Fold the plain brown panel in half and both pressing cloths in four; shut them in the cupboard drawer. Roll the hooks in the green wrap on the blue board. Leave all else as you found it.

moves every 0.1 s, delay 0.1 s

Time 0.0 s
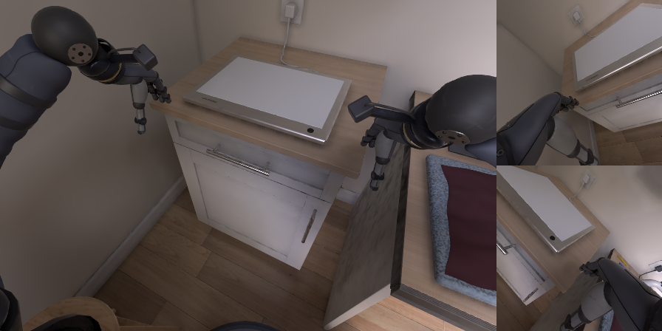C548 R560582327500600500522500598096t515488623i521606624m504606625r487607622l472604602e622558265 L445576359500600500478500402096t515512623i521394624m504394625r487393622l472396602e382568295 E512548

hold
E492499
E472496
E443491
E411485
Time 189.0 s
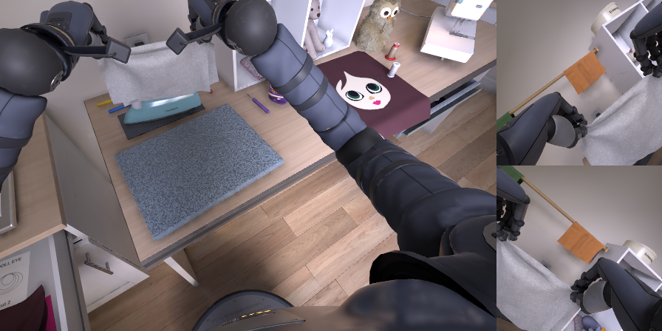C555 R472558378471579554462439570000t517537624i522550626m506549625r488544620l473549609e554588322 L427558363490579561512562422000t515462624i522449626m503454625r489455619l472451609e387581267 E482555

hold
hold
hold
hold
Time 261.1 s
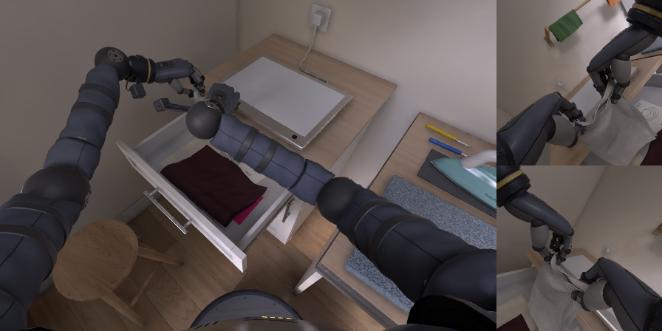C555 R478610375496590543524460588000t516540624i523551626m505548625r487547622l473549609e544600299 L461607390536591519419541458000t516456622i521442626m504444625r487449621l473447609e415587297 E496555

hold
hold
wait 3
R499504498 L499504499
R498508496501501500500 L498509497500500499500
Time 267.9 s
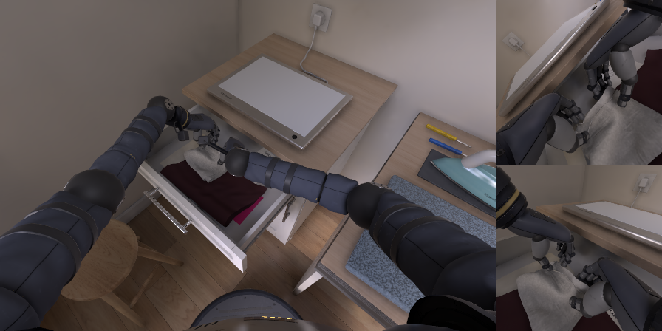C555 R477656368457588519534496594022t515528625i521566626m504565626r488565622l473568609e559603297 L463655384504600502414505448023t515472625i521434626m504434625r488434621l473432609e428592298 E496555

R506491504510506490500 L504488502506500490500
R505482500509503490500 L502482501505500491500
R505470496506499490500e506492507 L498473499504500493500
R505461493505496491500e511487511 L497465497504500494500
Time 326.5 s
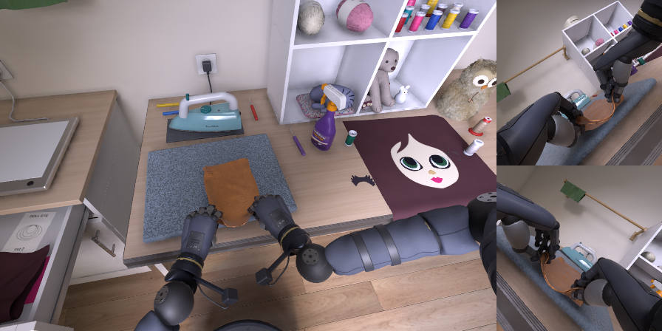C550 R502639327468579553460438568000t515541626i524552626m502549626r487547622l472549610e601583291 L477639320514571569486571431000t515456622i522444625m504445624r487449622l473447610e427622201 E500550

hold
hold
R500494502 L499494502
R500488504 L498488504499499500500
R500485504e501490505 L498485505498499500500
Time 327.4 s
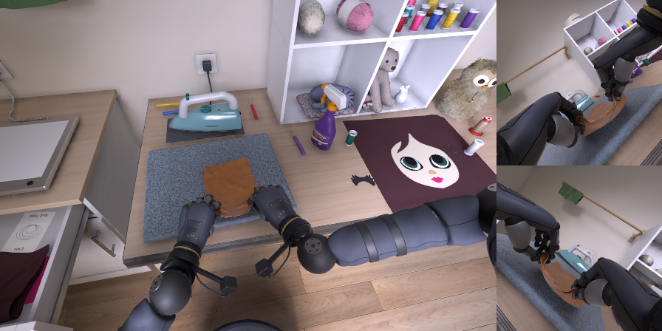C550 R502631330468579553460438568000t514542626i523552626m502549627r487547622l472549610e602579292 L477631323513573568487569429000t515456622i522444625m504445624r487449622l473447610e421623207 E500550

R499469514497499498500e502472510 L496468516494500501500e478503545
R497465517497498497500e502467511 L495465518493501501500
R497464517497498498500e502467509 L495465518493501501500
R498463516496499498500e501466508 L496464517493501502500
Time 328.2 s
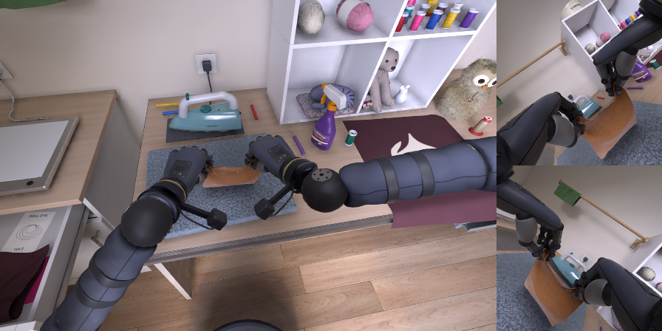C550 R501603342471585545454447571000t514542626i523552626m501550627r487547622l472549610e604554298 L473603336511584553483554418000t515456622i522444625m504445624r487449622l473447610e413624246 E500550

R498466512497499497500e495465502 L498465512496500501500
R498466512497500497500e496463501 L498466513495500501500
R498465512497500498500e494464499 L498466513495501501500
R497466512496499498500e495465497 L498466513495501501500
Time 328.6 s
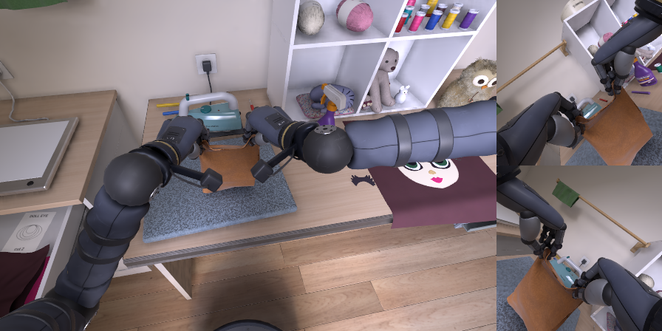C550 R500589347474588540452452574000t514542626i523552626m501550627r487547622l472549610e602539299 L472589341510588547482548414000t515456622i522444625m504445624r487449622l473447610e417619266 E500550

R498468511497499498500e495468496 L498468512496500501500
R499480506498500499500 L498479507
R500493502 L499492502499500500500
hold
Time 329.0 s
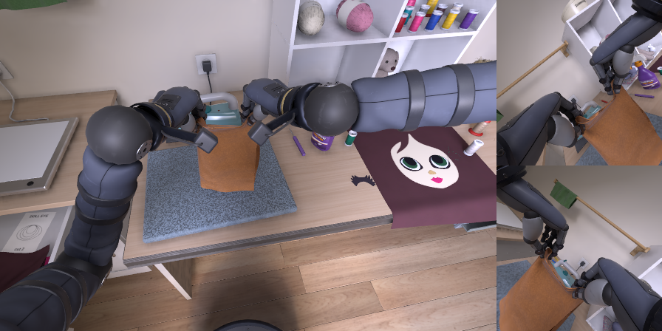C550 R499578350476590536450456575000t514542626i523552626m501550627r487547622l472549610e600527298 L471578345509590543481544412000t515456622i522444625m504445624r487449622l473447610e421611281 E500550

hold
hold
hold
hold
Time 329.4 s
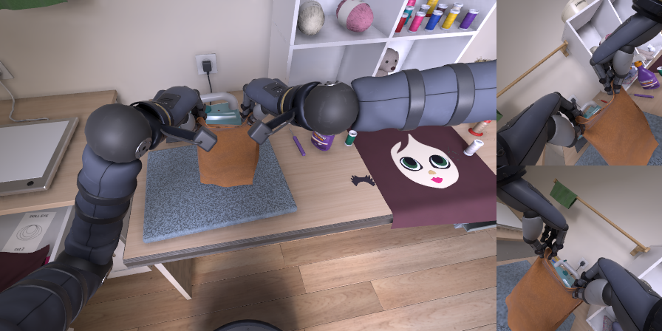C550 R499578350476590537451456575000t514542626i523552626m501550627r487547622l472549610e600527298 L472578345509590543481544412000t515456622i522444625m504445624r487449622l473447610e421611282 E500550

R501501500
hold
hold
hold
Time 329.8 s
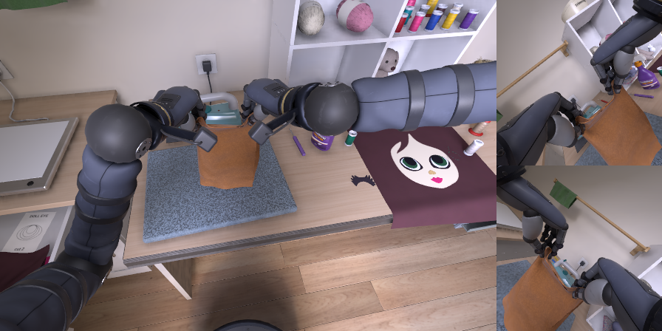C550 R499578350476590537451456575000t514542626i523552626m501550627r487547622l472549610e600527298 L472578345509590543481544412000t515456622i522444625m504445624r487449622l473447610e421611282 E500550

R500500500
hold
hold
hold
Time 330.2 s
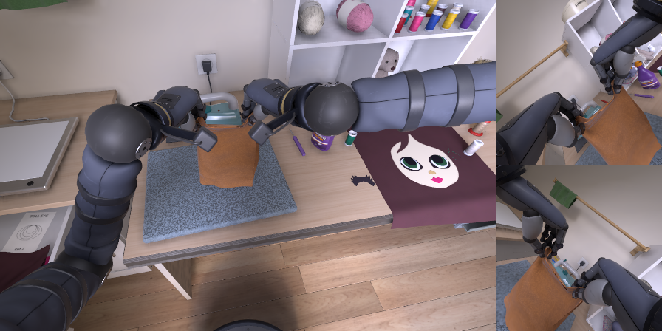C550 R499578350476590537451456575000t514542626i523552626m501550627r487547622l472549610e600527298 L472578345509590543481544412000t515456622i522444625m504445624r487449622l473447610e421611282 E500550

hold
hold
hold
hold
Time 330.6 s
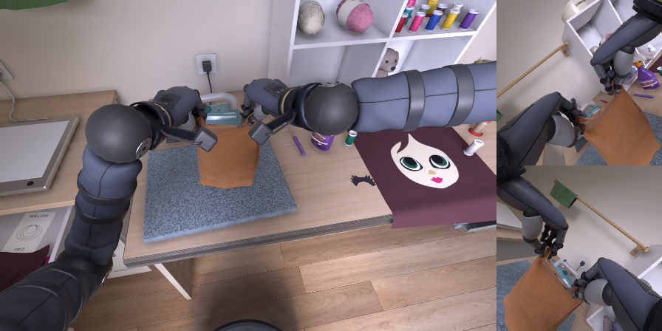C550 R499578350476590537451456575000t514542626i523552626m501550627r487547622l472549610e600527298 L472578345509590543481544412000t515456622i522444625m504445624r487449622l473447610e421611282 E500550

hold
hold
hold
hold
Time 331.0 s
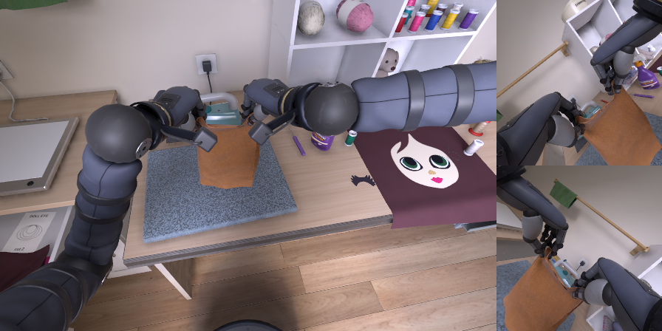C550 R499578350476590537451456575000t514542626i523552626m501550627r487547622l472549610e600527298 L472578345509590543481544412000t515456622i522444625m504445624r487449622l473447610e421611282 E500550

hold
hold
hold
hold
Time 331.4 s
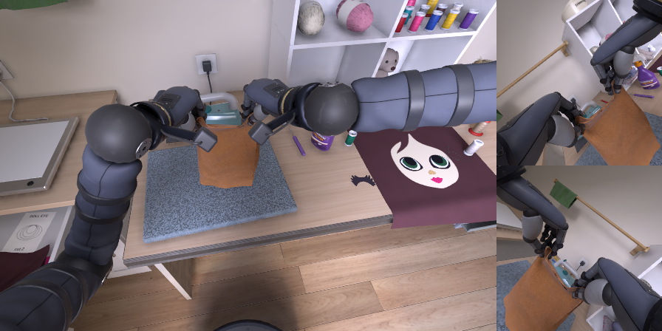C550 R499578350476590537451456575000t514542626i523552626m501550627r487547622l472549610e600527298 L472578345509590543481544412000t515456622i522444625m504445624r487449622l473447610e421611282 E500550

hold
hold
B500500502
B500500506
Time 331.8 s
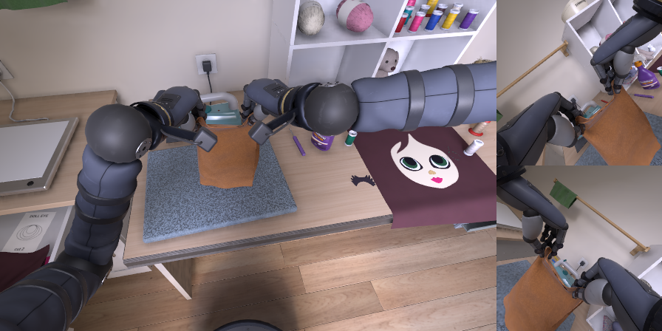C550 R499578350476590537451456575000t514542626i523552626m501550627r487547622l472549610e600527298 L472578345509590543481544412000t515456622i522444625m504445624r487449622l473447610e421611282 E500550

B500500513
B500500520
R499500500 B500500527
B500500533
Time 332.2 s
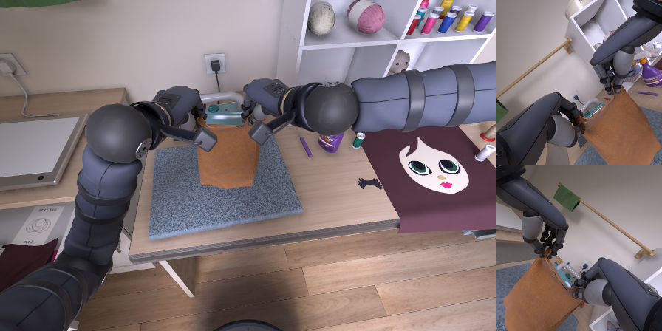C550 R499578350475590537451456575000t514542626i523552626m501550627r487547622l472549610e601527297 L471578345509590543481544412000t515456622i522444625m504445624r487449622l473447610e422611282 E500550

R499500500 B500500539
L499500500 B500500544
B500500549
L499500499 B500500555
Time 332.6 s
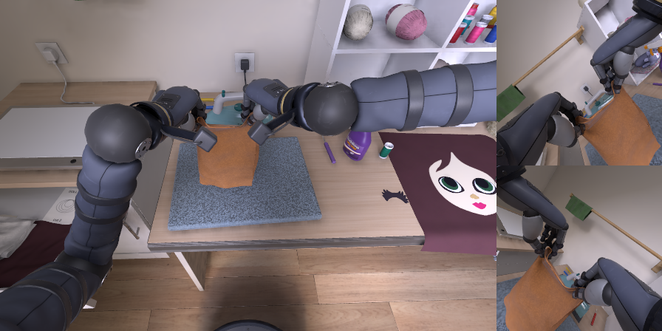C550 R499578350475590536451456575000t514542626i523552626m501550627r487547622l472549610e600527298 L471578345509590543481544412000t515456622i522444625m504445624r487449622l473447610e421611281 E500550

L499500499 B500500560
R499500499 B500500565
B500500569
R499499500 B500500573
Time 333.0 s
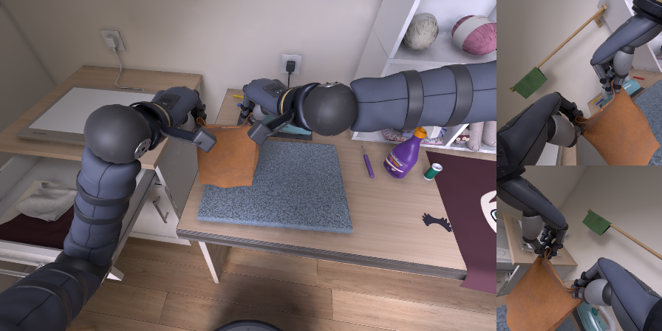C550 R499579350475590536451456575000t514542625i523552626m501550627r487547622l472549610e602527295 L471578345509590543481544412000t515456622i522444625m504445624r487449622l473447610e423611283 E500550

B500500576
B500500578
R500500499 B500500581
L499499499 B500500583
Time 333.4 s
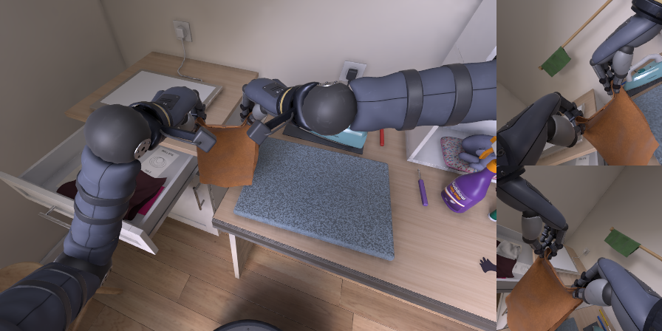C550 R499578350476590536451456575000t513543625i523552626m501550627r487547622l472549610e602527295 L471578345509590543481544412000t515456622i522444625m504445624r487449622l473447610e423611284 E500550

B500500585
B500500586
B500500587
L500500500 B500500587
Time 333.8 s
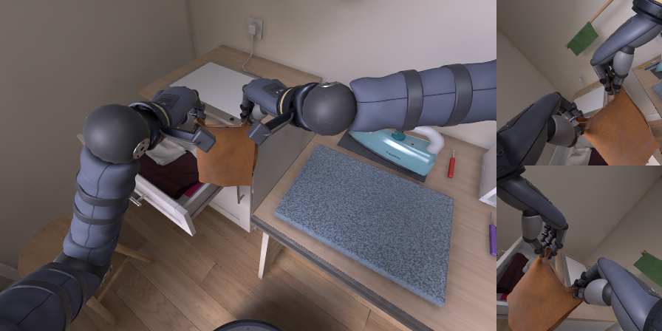C550 R499578350476590536451456575000t513543625i523552626m501550627r487547622l472549610e603527295 L471578345510590543481544412000t515456622i522444625m504445624r487449622l473447610e423611284 E500550

B500500586
B500500585
B500500584
B500500582
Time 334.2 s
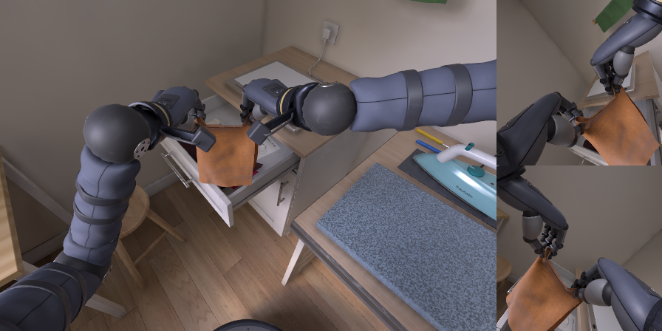C550 R499578350476590536451456575000t513543625i523552626m501550627r487547622l472549610e603527295 L471578345510590543481544412000t515456622i522444625m504445624r487449622l473447610e423611284 E500550

B500500579
B500500576
B500500573
Lt503481491 B500500569
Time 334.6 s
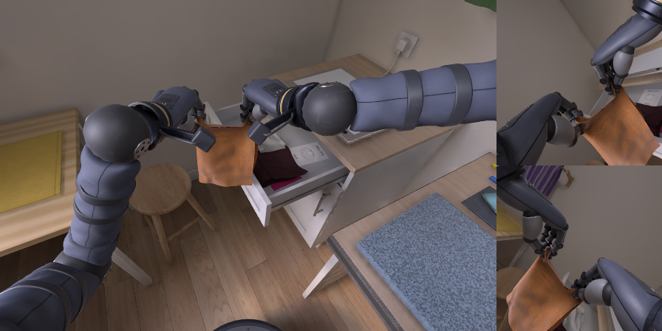C550 R499578350476590536451456575000t513543625i523552626m501551627r487547622l472549610e600527298 L471578345510590543481544412000t515456622i522444625m504445624r487449622l473447610e421611281 E500550

B500500565
B500500560
B500500555
B500500549
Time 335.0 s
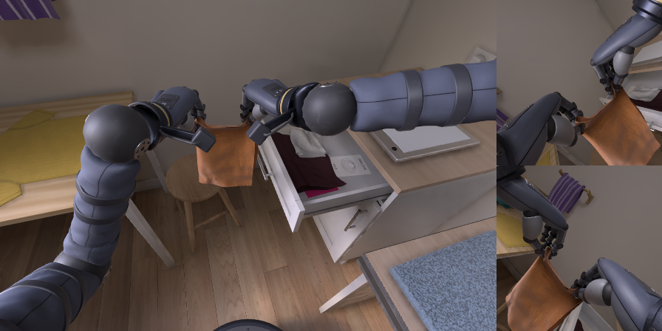C550 R499578350476590536451456575000t513543625i523551626m501551627r487547622l472549610e602527296 L471578345510590543481544412000t515456622i522444625m504445624r487449622l473447610e422611283 E500550

L501500500 B500500544
R501500500 B500500539
B500500533
R501500500 B500500526
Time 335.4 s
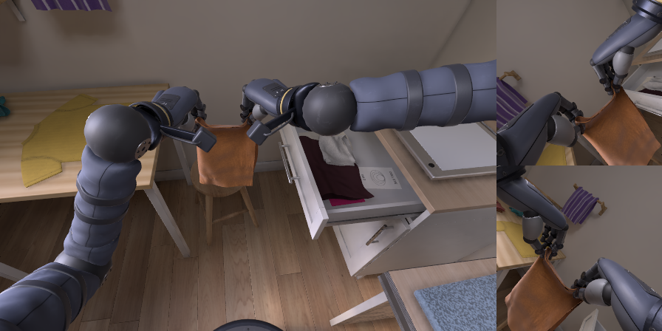C550 R499578350476590536451456575000t513543625i523551626m501551627r487547622l472549610e601527297 L471578345510590543481544412000t515456622i522444625m504445624r487449622l473447610e422611282 E500550

B500500519
L501499500 B500500513
R502499500 L502499500 B500500507
B502500498
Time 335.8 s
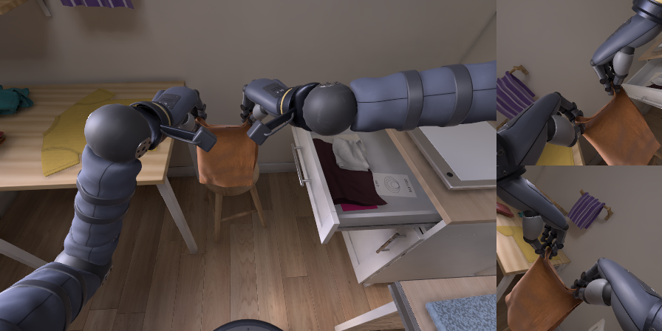C550 R499578350476590537451456575000t513543625i523551626m501551627r487547622l472549610e600527298 L471578345510590543481544412000t515455622i522444625m504445624r487449622l473447610e421611282 E500550

R501500499 B509500486
L500500500 B518500472
R502501503 B527499458
L502502504 B535499446
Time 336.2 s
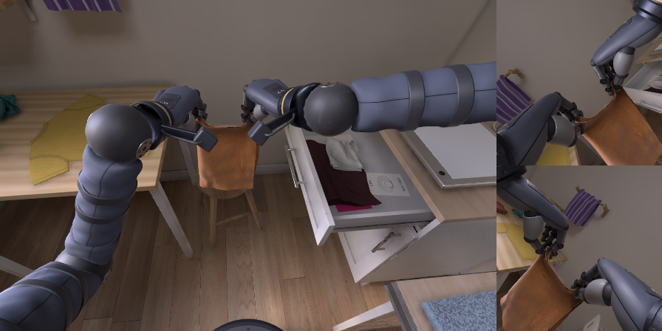C550 R499578350476590537451456575000t513543625i523551626m501551627r487547622l472549610e600528299 L472578345510590543481544412000t515456622i522444625m504445624r487449622l473447610e421611280 E500550

R503501502 B541498437
B546497430
B548497425
B550497425
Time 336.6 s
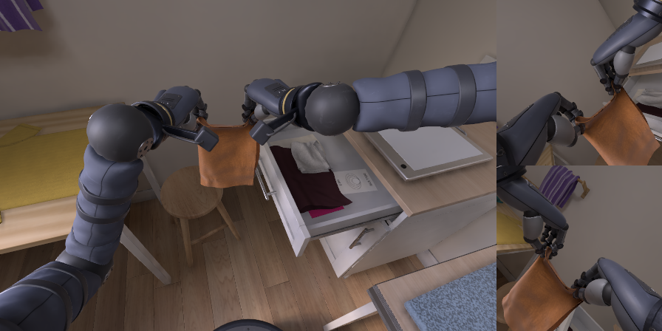C550 R500578350476590537451456575000t513543625i523551626m501551627r487547622l472549610e599528298 L472578345510590543481544412000t515456622i522444625m504445624r487449622l473447610e420611277 E500550

B549497425
B547497428
B543497434
B537498443
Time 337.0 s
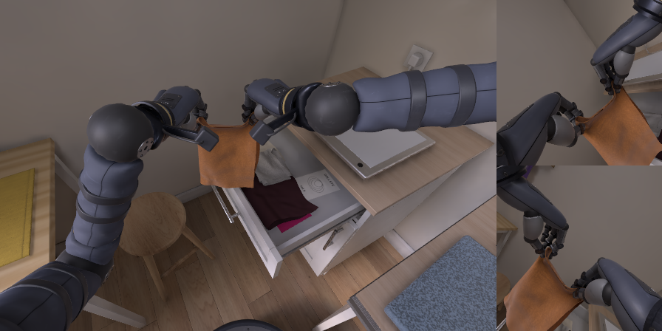C550 R500579350476590536451456575000t513543625i523552626m501551627r487547622l472549610e599527297 L472578345509590542481543412000t515456622i522444625m504445624r487449622l473447610e420611277 E500550

B530498455
B522499467
L498499497 B514499480
R498499498
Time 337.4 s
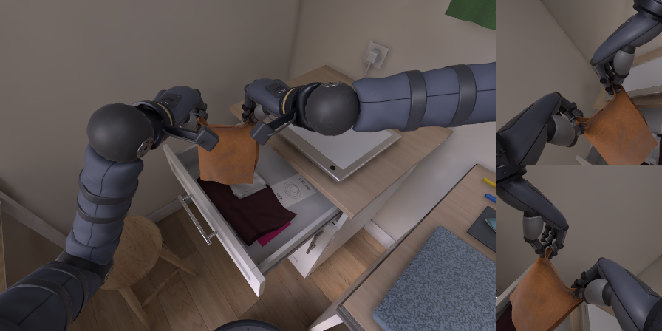C550 R500579350475590536451456575000t513543625i523552626m501551627r487547622l472549610e600527297 L472578345509590542481543412000t515456622i522444625m504445624r487449622l473447610e421611280 E500550

hold
hold
L499499499
hold
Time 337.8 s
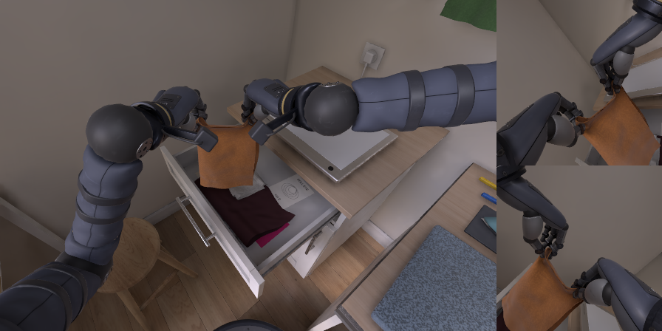C550 R499578350476590537451456575000t513543625i523552626m501551627r487547622l472549610e601528298 L472578345510590543481544412000t515455622i522444625m504445624r487449622l473447610e422611282 E500550

hold
hold
hold
hold
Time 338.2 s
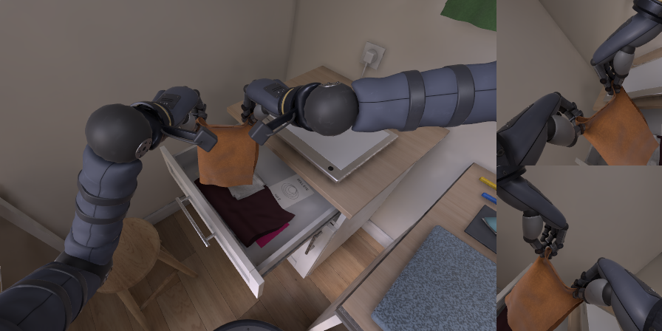C550 R499578350476590536451456575000t513543625i523552626m501551627r487547622l472549610e601528298 L472578345509590543481544412000t515455622i522444625m504445624r487449622l473447610e421611282 E500550

R513503498500506500500 L513504505500506500500
R526506497500513500500 L527507510500513500500
R532507496500515500500 L533508511499515500500
R532507495499515499500e511503492 L534508511499515500500
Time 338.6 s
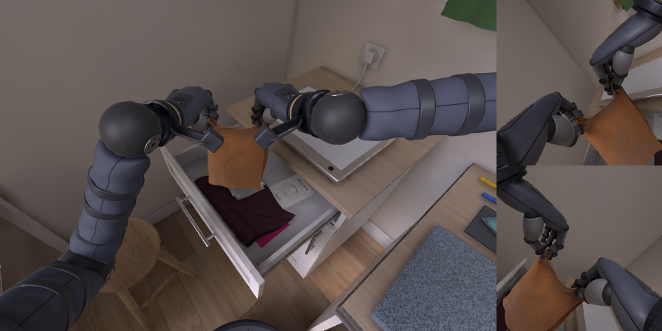C550 R506580350480590539460456580000t513543625i523552626m501551627r487547622l472549610e603529296 L479580348514590541471543415000t515455622i522444625m504445624r487449622l473447610e423611282 E500550

R531507495499515499500e510501492 L533509512500516500500
R530507496499515499500e508502493 L531508512500516500500
R531507496499515499500e509504493 L532508512500515500500e504493509
R530508496500515500500e507504494 L532509511500515500500e496488512
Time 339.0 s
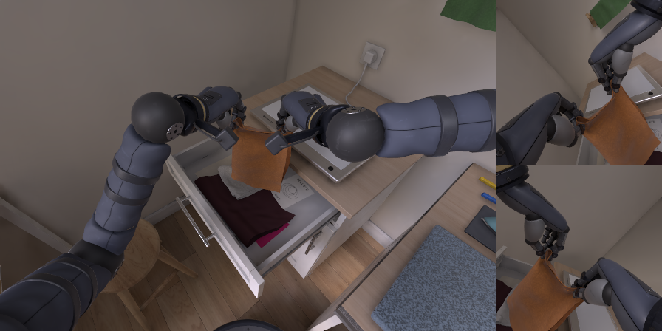C550 R520583348490590541478457588000t513543625i523552626m501551627r487547622l472549610e608531293 L493584353522591536452542423000t515455622i522444625m504445624r487449622l473447610e426610285 E500550

R522509495500515500500 L525510509500515500500e493490510
R512511494499515500500 L517512508500515500500
R506512494499514501500 L513513507500514500500m500506498
R506512494500514501500 L513513507500514500500
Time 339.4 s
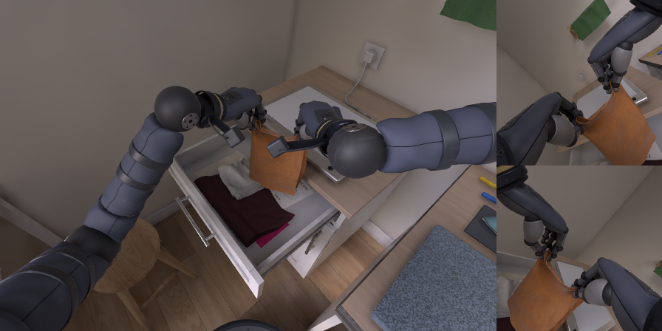C550 R529587345498591542498458591000t514543625i523552626m501550627r487547622l472549610e609533293 L503589356529591530436541435000t515455622i522444625m504445624r487449622l473447610e425606289 E500550

R508512494500514501500 L514513506500514500500
R508511494499514501500 L515513506500514500500t504480491i498516494r500501500
R508511495499514501500 L515512507499514500500
R507512495499514501500e486506511 L514512507499514500500l500501500
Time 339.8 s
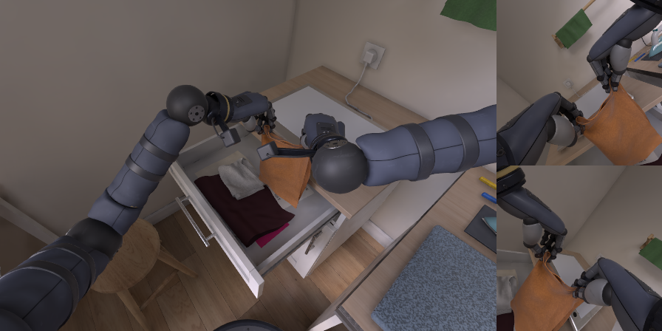C550 R532592343505591541518459589000t514543625i523553626m501550627r487547622l472549610e604537298 L510594359534591523424541450000t514456622i521444625m504446624r487449622l473447610e425604291 E500550

R505512496500512501500 L512512505500512500500i499517493m501507497r500501500
R503512496500510500500 L510512504501510500500t504479490e501494507
R503511496500510500500 L509512503500509500500l500501500e497492509
R502511497500510500500 L508511504500509500500e500492508
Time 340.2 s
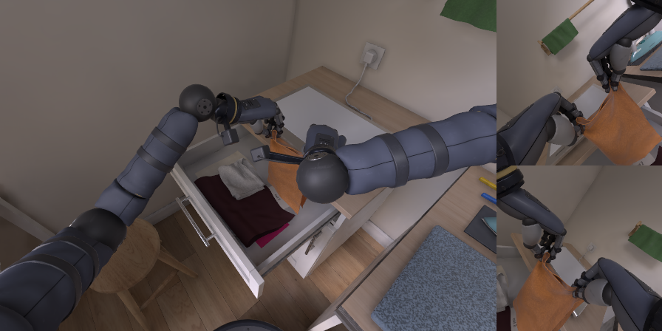C550 R535598341511591540533459585000t514544625i523553626m501550627r487547622l472549610e599540302 L515600361537591516416540464000t514456622i521444626m504446625r487450622l473448610e428601294 E500550

R502510498500509500500 L508511504500509500500
R502510497500509501500 L509511504500509499500
R502506498
R501503499500502500500 L502502500500502500500
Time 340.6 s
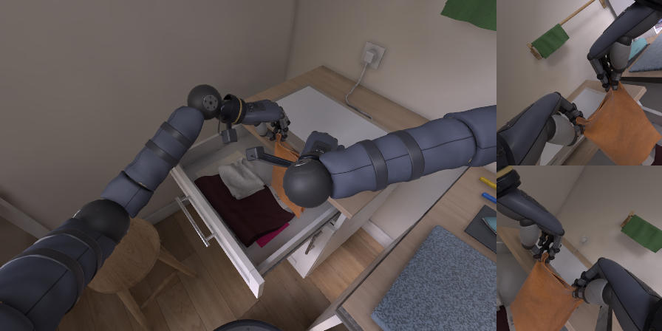C550 R536602340515591538545459580000t514544625i523553626m501550627r487547622l472549610e594545305 L519604362539591511412541475000t514455622i521444626m504446625r487451622l473449610e430598297 E500550

R500500500
hold
hold
hold
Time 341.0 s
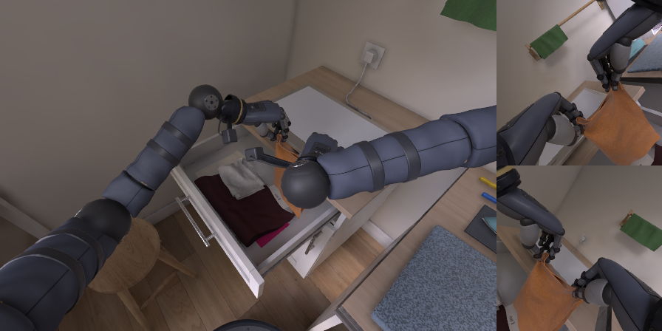C550 R536602340516591538545459579000t514544625i523553626m501550627r487547622l472549610e594546305 L519604362539591511412541476000t514455622i521444626m504446625r487451622l473449610e430598297 E500550

R500499500
hold
hold
hold
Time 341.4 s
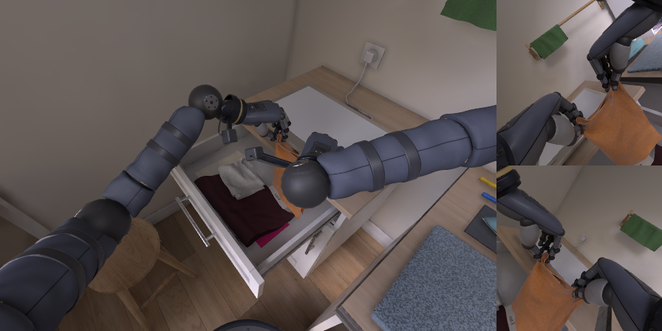C550 R536602340515591538545459579000t514544625i523553626m501550627r487547622l472549610e594546305 L519604362539591511412541475000t514455622i521444626m504446625r487451622l473449610e430598297 E500550

hold
hold
L500499500
hold
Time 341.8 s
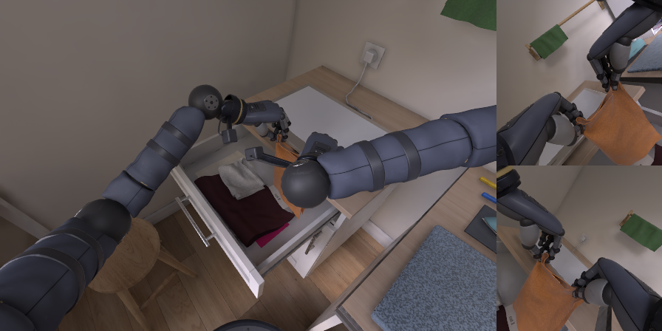C550 R536602340515591538545459579000t514544625i523553626m501550627r487547622l472549610e594546305 L519604362539591511412541475000t514455622i521444626m504446625r487451622l473449610e430598297 E500550

hold
L500500500
hold
hold
hold
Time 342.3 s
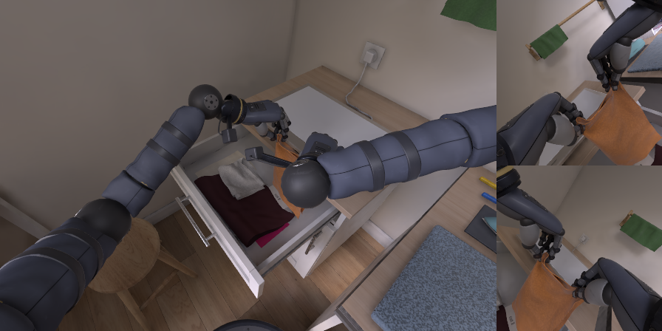C550 R536602340515591538545459579000t514544625i523553626m501550627r487547622l472549610e594546305 L519604362539591511412541475000t514455622i521444626m504446625r487451622l473449610e430598297 E500550

hold
R497507499 L498507499
R495514498501500500500 L495515498500499499500
R494518498e490509505 L493518498
R493518497501500499500 L493516497501499499500
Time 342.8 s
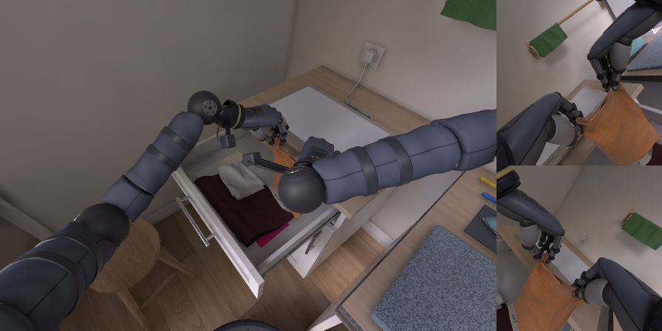C550 R534606340515591539545459579000t514544625i523553626m501550627r487547622l472549610e592548306 L517608362540591511413541475000t514455622i521444626m504446625r487451622l473449610e429600296 E500550

R490514494502500499500 L491513493501499498500
R487509490502500499500 L487510490501499498500
R485507488502500499500e475499510 L485507489501500498500
R485508488502500499500e466486512 L485507489500500498500
